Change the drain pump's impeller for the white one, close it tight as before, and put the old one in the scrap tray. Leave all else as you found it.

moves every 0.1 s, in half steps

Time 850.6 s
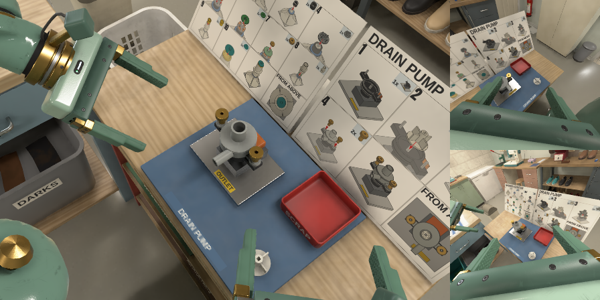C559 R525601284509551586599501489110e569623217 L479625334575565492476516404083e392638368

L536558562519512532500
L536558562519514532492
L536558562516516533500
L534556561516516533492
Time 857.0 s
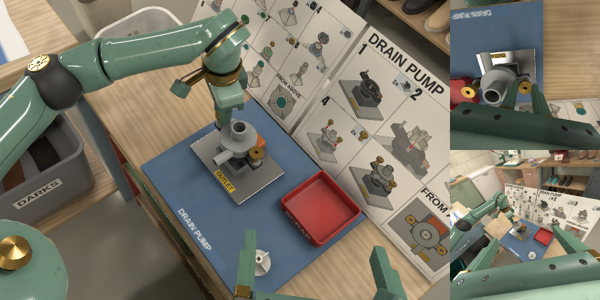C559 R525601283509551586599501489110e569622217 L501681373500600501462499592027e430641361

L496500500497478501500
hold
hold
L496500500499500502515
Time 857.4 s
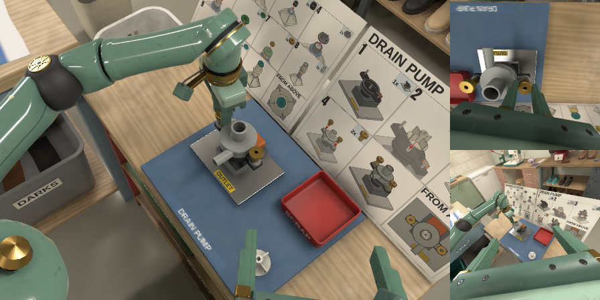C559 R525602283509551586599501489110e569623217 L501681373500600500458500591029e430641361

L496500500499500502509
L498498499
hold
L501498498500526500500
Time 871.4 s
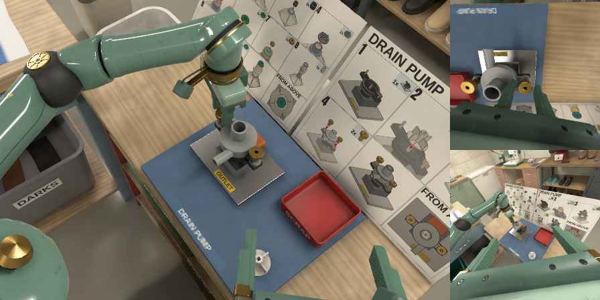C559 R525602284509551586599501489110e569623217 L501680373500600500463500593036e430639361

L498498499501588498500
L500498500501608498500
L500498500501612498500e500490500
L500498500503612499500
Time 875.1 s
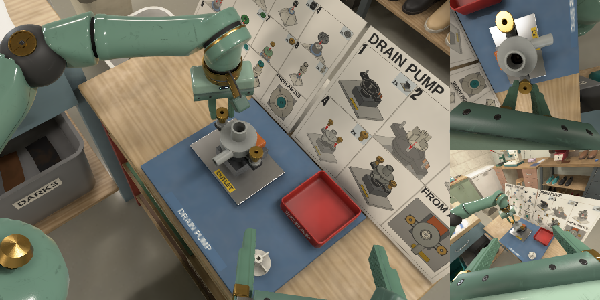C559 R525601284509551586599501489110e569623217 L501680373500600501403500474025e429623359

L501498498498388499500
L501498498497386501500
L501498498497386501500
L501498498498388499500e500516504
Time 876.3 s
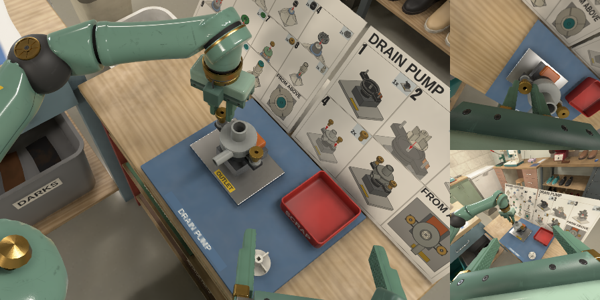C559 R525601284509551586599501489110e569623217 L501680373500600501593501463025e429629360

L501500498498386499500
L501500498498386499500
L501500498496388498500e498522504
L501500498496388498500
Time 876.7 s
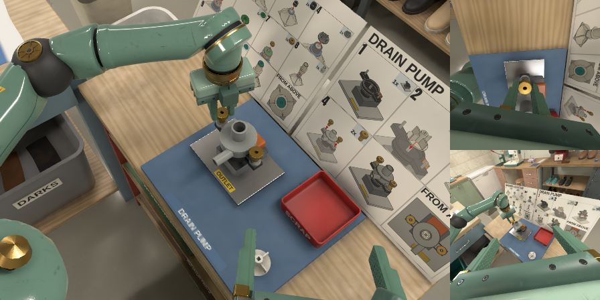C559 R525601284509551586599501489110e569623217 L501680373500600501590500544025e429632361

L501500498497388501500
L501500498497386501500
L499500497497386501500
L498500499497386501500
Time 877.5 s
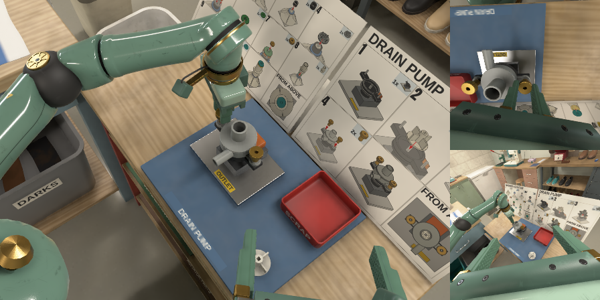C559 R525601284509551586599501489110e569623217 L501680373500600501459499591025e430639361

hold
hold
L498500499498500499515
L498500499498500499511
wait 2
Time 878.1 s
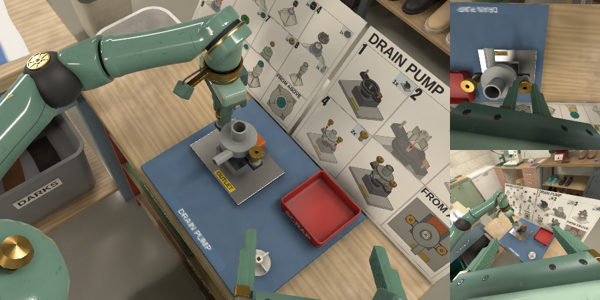C559 R525602284509551586599501489110e569623217 L501680373500600501458499591025e430639361

hold
hold
L501498498501526498500
L501498498501570498500
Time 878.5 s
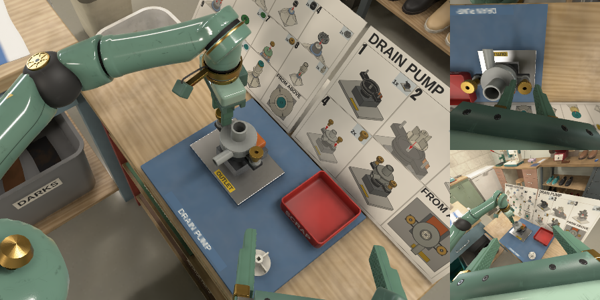C559 R525602284509551586599501489110e569623217 L501680373500600500464500593036e430639361

L500498500500600500500
L500498500500610500500
L501498498501612498500
L498498499501610498500
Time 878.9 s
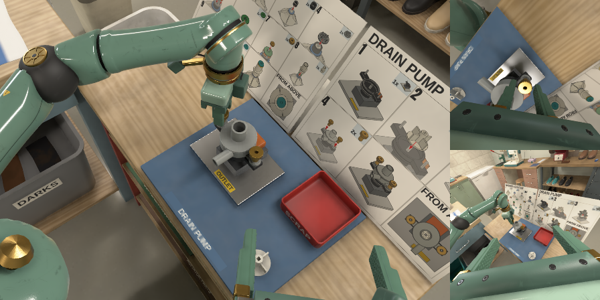C559 R525601284509551586599501489110e569623217 L501680373500600500541500591036e430635361

L498498499501612498500
L498498499501612498500
L500498500503612499500
L500498500503612499500
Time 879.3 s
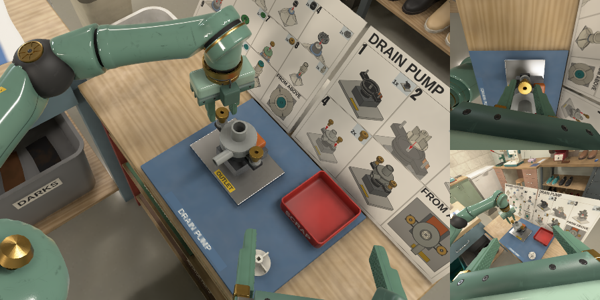C559 R525601284509551586599501489110e569623217 L501680373500600500595500531036e429632361

L501498498501612498500
L500498500501612498500
L498500499501610498500
L498498499501610498500
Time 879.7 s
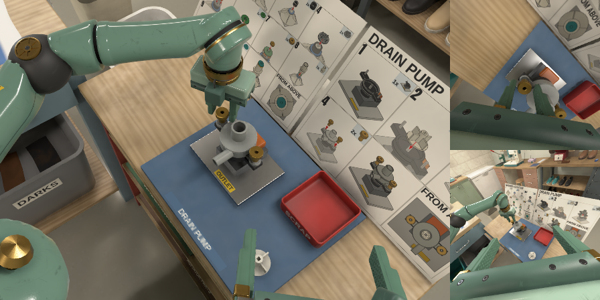C559 R525602284509551586599501489110e569623217 L501680373500600500587500450036e429629360

L501498498501612498500
L501498498503612499500
L498498499503612499500
L498498499501612498500
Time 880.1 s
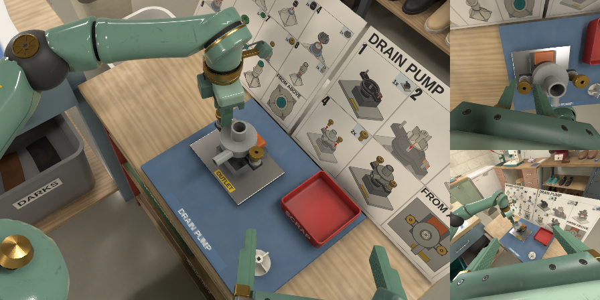C559 R525602284509551586599501489110e569623217 L501680373500600501521501402036e429626360

L498498499500612500500
L500498500501612498500
L500498500501610498500
L500498500501610498500
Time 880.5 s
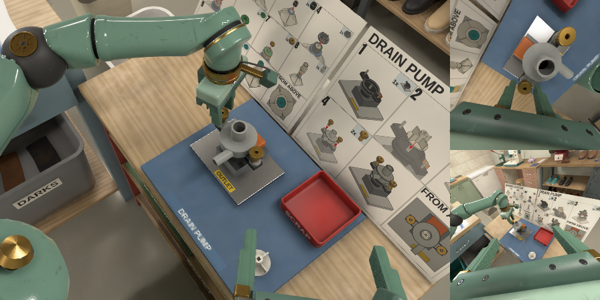C559 R525602284509551586599501489110e569623217 L501680373500600500442500419036e429624359

L500498500503612499500
L499498497503612499500
L499498497502612501500
L498500499500610500500
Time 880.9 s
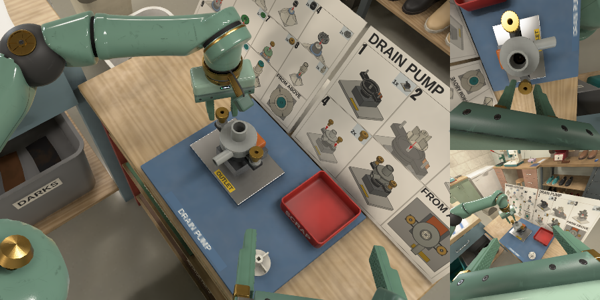C559 R525601284509551586599501489110e569623217 L501680373500600500401500489036e429622359

L500500500500586500500
L500498500500544500500
hold
hold
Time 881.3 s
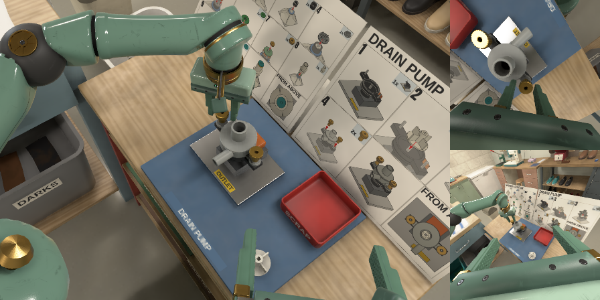C559 R525601284509551586599501489110e569623217 L501680373500600500404500528036e430622358

L498500499500498500464
hold
hold
hold
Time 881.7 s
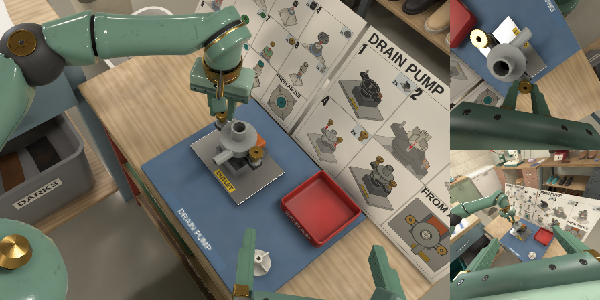C559 R525601284509551586599501489110e569623217 L501680373499600500404500528025e429622358

L501498498501476498500e500508504
L501498498500432500500
L501498498500398500500
L501498498500388500500
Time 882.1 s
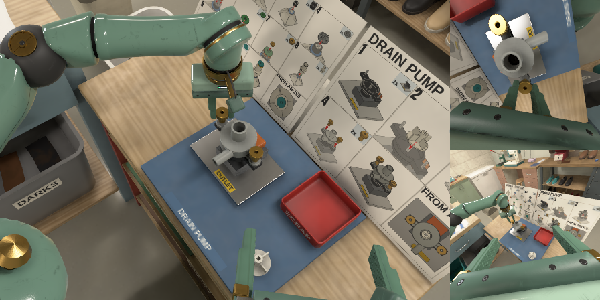C559 R525601284509551586599501489110e569623217 L501680373500600500401500484025e429623359

L501496498498388499500
L501496498498388499500
L501496498497388501500
L501496498497386501500
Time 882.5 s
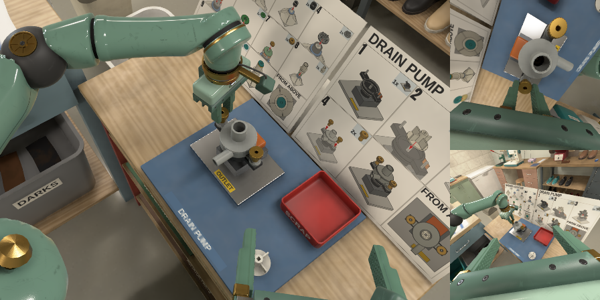C559 R525601284509551586599501489110e569623217 L501680373500600500445500417025e429624359

L501496498498386499500
L501496498498386499500
L501496498497388501500
L501494498498388499500e500518504
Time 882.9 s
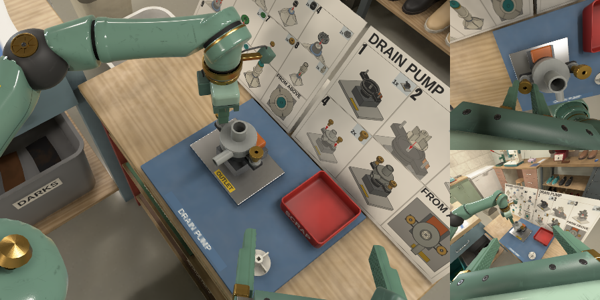C559 R525601284509551586599501489110e569623217 L501680373499600501525501403025e429626360

L501494498498388499500
L501494498498386499500
L501494498498386499500
L501494498498386499500
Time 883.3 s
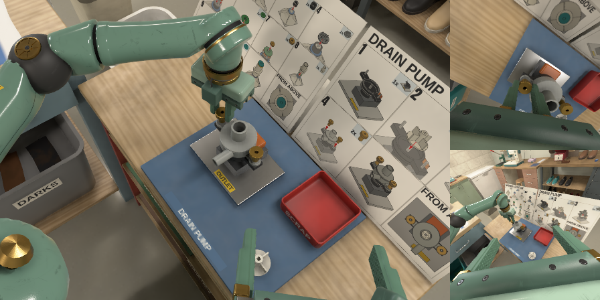C559 R525601284509551586599501489110e569623217 L501680373499600501589501454025e429629360

L501494498498388499500
L501494498498388499500
L501492498498386499500
L501492498498386499500
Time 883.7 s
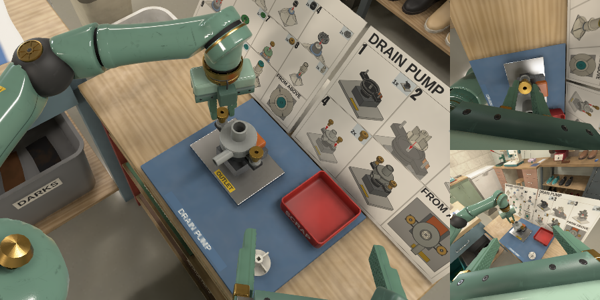C559 R525601284509551586599501489110e569623217 L501680373500600501594500535025e429632361

L500492500498388499500
L500492500498388499500
L500492500498386499500
L500492500498386499500
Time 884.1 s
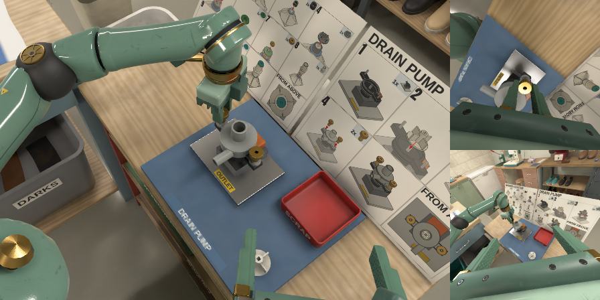C559 R525601284509551586599501489110e569623217 L501680373500600501537499593025e430634361

L498492499497386501500
L499498497497388501500
L498498499500414500500
L498498499500458500500
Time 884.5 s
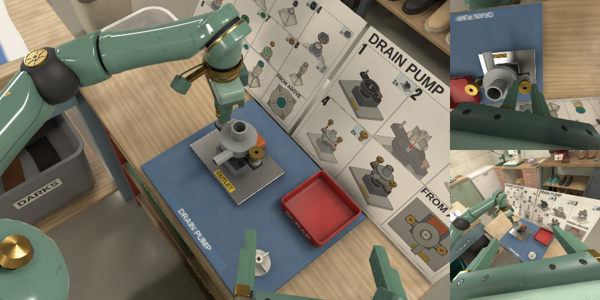C559 R525602284509551586599501489110e569623217 L501679373500600500462500593025e430637361

hold
hold
L500480500500500500500
L497464503500502500500
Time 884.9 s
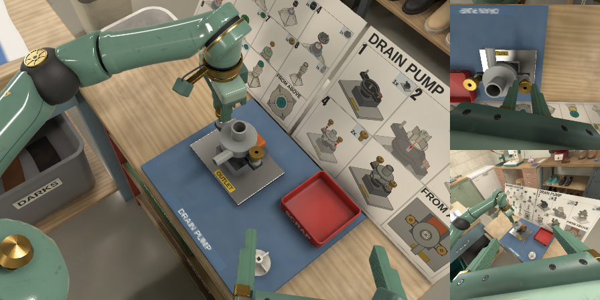C559 R525602284509551586599501489110e569623217 L501677373500600500458500591025e430636361

L480466515500510500500
L461480533500518500500e468494512
L443494549500528500500
L435508559500536500500
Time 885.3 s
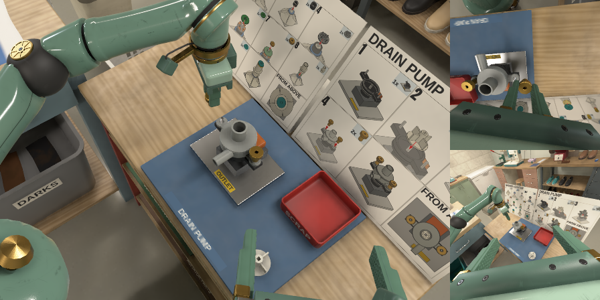C559 R525602284509551586599501489110e569623217 L494673380500600500470500595025e424634363

L439534554500540500500
L450560544503542499500
L467580531503540499500
L479588519502538501500
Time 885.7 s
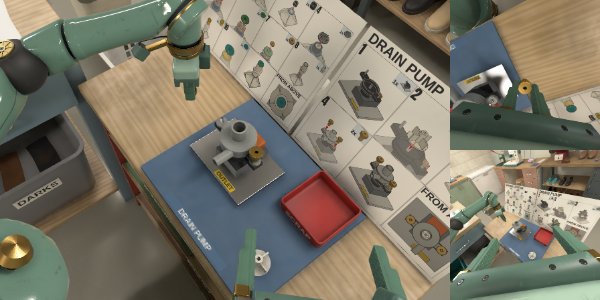C559 R525602284509551586599501489110e569623217 L483685390500600500500500600025e414640367

L486588511502534501500
L489580510500530500500
L490562509500522500500
L493546506501516498500
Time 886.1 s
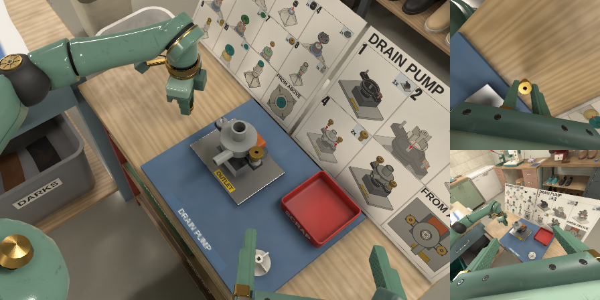C559 R525602284509551586599501489110e569623217 L481702392500600500522500597025e412648367

L497530501
L498520499500502500500
L498510499
hold
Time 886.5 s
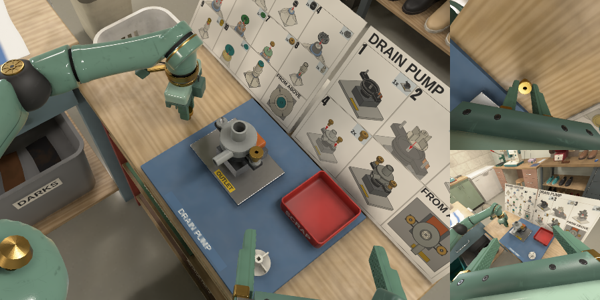C559 R525601283509551586599501489110e569623217 L480706392500600500526500597025e412651367

hold
R498516519494508513496 L498502499
R495532537489516526488 L498500499500500500515
R493550556481524538500 L500500500500500500511
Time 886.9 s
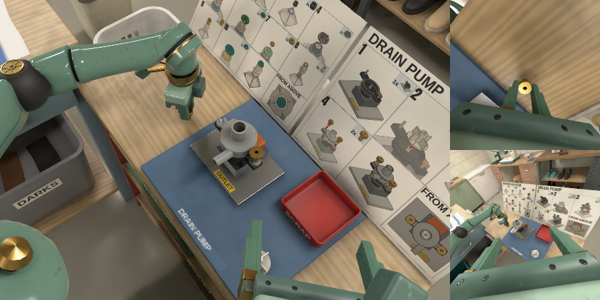C559 R524605287509555583598510483098e569623221 L480707392500600500526500596037e411651367

R493560567478532545493 L500496500
R492566573475538548500 L498474499
R491568575475542548492 L498452499500504500500
R491568575474544545500 L498444499504524495500
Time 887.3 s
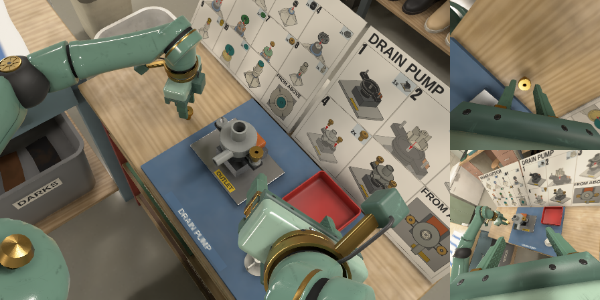C559 R523619303508572569581535454083e567625236 L480702392500600500527500596036e411648367

R491570575473546543492 L497450501507548490503
R490570577474550539500 L495460502511566485500
R490568577473552536492e473510567 L494464499515576485500
R489566574472554534500e469500561 L494466499519578487500
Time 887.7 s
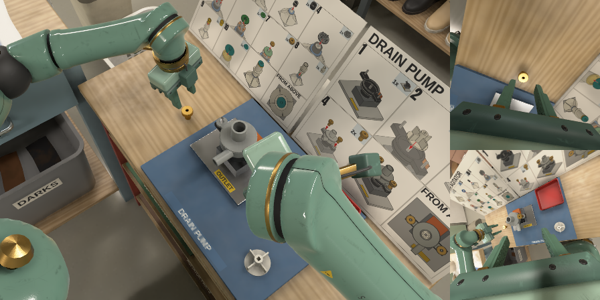C559 R521635320506587550546542422067e562628252 L479693393511599506566488574039e404644368

R491564575474554530493e466506562 L496466500523578488503
R491566575473556527500e458502565 L495466502525578489500
R491568575472558525492e453506567 L495468502526578490500
R489564574471560520500e444502567 L495464502530578491500
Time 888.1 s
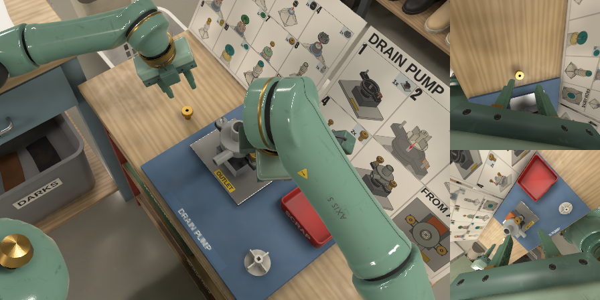C559 R519650336503596528501528404052e553628266 L478686393525596513594473522042e394642369

R489566574473560517493e437504568 L494466499534576493504
R493564567475558513500 L496466500536574494500
R494564554474554508497 L496468500537572496500
R495552531481542505500 L496464500540572498500
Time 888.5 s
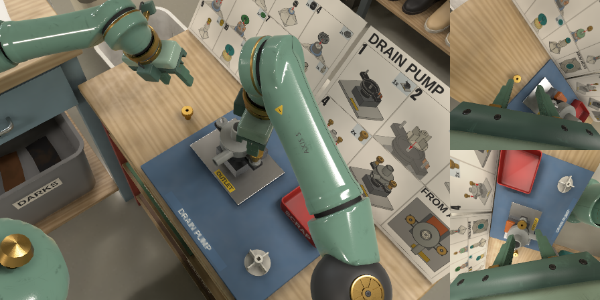C559 R518664349501600506458506409042e538630280 L478679393538591519588472462046e386640368

R498540510488528503500e474506519 L494464499542570499503
R500520500495514502500 L494466499542566499500
L496470500541560501500
R498500499 L496478500533544499500
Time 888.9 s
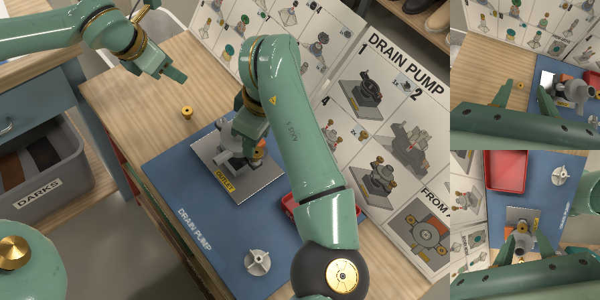C559 R518670351500600500447499415042e535631282 L476672393549584525557491418049e379638366

L498484499522528499500
L499490497511516500500
hold
hold
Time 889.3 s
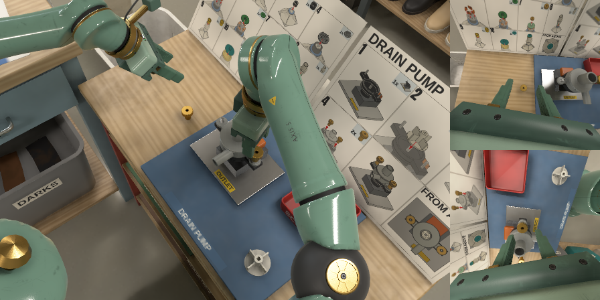C559 R518670351500600500447500415042e535631282 L476670393553581526545500410049e376638366

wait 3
R499498497
hold
hold
R501498498
hold
R500500500500500500497
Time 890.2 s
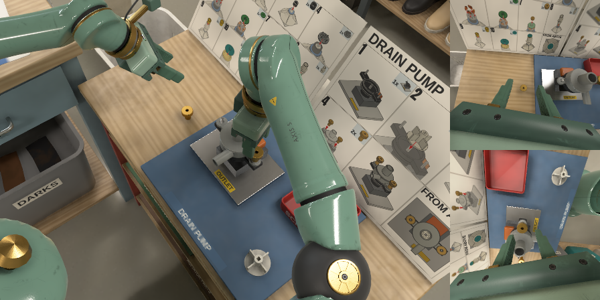C559 R518670350500600500447500415042e535631282 L476670393553581526545500411049e377638366

R502516501
R505534504500500500497
R507542505
R505540504
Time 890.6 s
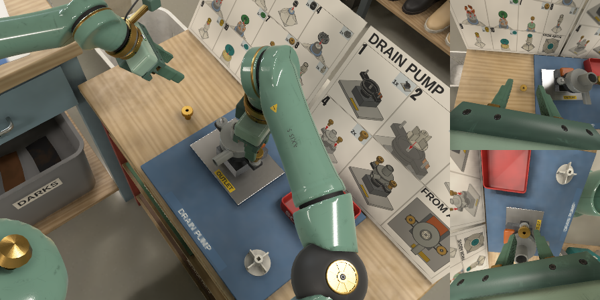C559 R519677351500600500447499415036e535635283 L476670393553581526545500411049e377638366

R504532502
R503522499
R501510498
hold
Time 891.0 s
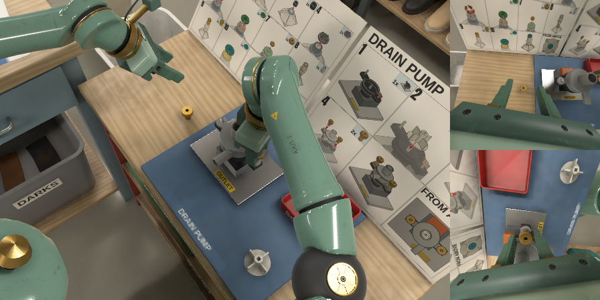C559 R519681352500600500447500415036e536638282 L476670393553581526545500411049e377638366

R498500499
R498500499500500500464
hold
hold
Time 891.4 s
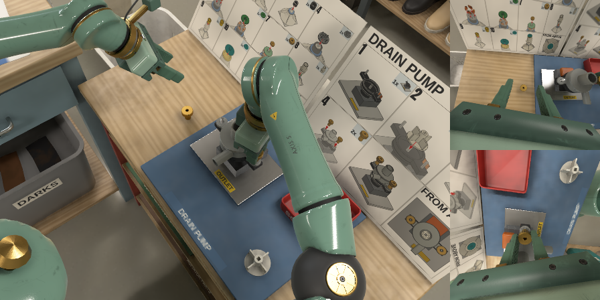C559 R519682351499600499447499415025e536638282 L476670393553581526545500411049e377638366

hold
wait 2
R500498500503456499500
R500498500503412499500
R500498500503394499500
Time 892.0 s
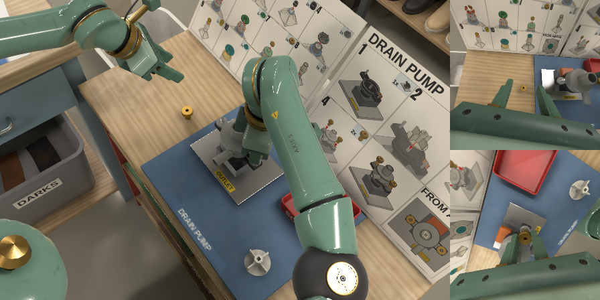C559 R519682351499600500486499401025e536637282 L476670393553581526545500411049e377638366

R500498500503394499500
R500498500503394499500
R500498500503394497500
R500498500503392497500
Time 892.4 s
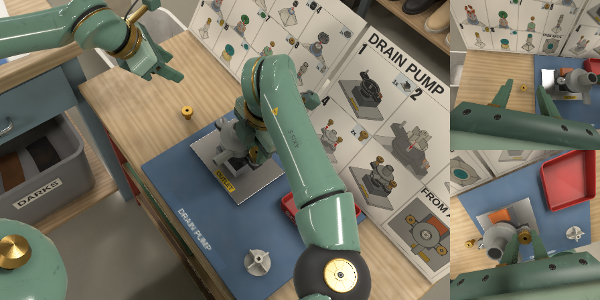C559 R519681352500600499561499420025e536633282 L476670393553581526545500411049e377638366

R500498500503392499500
R500498500502394501500e503498497
R500498500502394501500
R500498500502392501500
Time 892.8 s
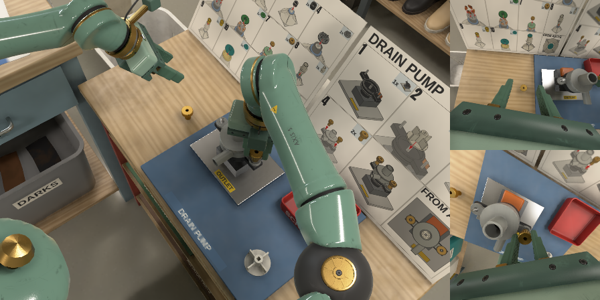C559 R519681352500600499599500488025e536631282 L476670394553581526545500411049e377639366

R501498498504394502500
R501498498504394502500
R501498498502394501500
R501498498502394501500
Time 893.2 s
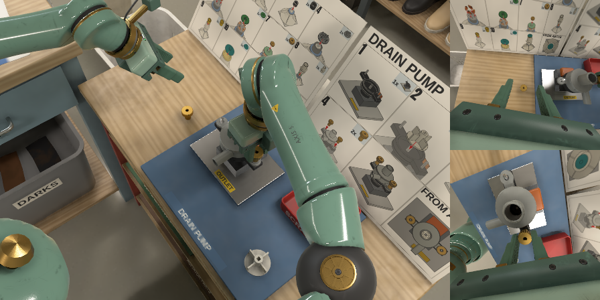C559 R519681352500600500578500563025e536629281 L476670394553581526545500411049e377638366

R501498498503394499500
R501498498503392499500
R501498498501392498500
R501498498501394498500
